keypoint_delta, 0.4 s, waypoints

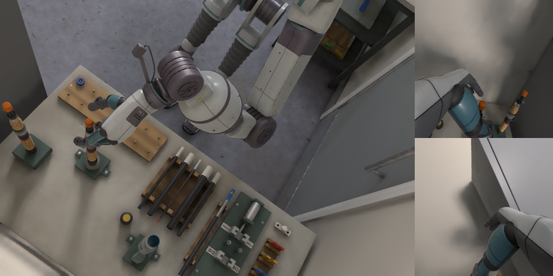R -150 474 576, 21 43 -88, -91 -25 -34, 119, tips 21 -14 152, 30 130 154, 6 130 155. L -66 866 332, -67 73 15, 25 3 97, 45, tips 21 -13 152, 21 -103 153, 9 -54 93. Camera 1957, 23 91 34, 97 -25 0

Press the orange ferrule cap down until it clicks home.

R500500500t500500500 L548487486497496498498496507t500500500i500500500m500500500
